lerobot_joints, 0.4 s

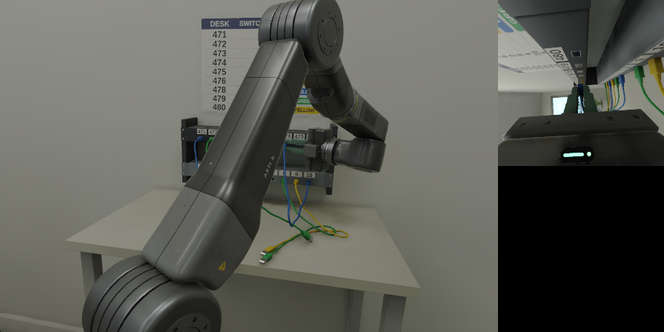R joints 12 44 64 90 91 -18, 659 101 1014, 19 98 0, 0 0 -100, 10. Torso joints 312. Base. Camera -145 -244 1144, 84 50 -22, 51 -86 3
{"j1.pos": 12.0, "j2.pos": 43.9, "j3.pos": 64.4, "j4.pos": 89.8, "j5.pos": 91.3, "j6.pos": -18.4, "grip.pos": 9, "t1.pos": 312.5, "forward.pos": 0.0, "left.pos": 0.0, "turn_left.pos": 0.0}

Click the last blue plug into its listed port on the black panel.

{"j1.pos": 11.9, "j2.pos": 44.1, "j3.pos": 64.2, "j4.pos": 89.9, "j5.pos": 91.0, "j6.pos": -18.3, "grip.pos": 0, "t1.pos": 312.5, "forward.pos": 0.1, "left.pos": 0.1, "turn_left.pos": 0.0}
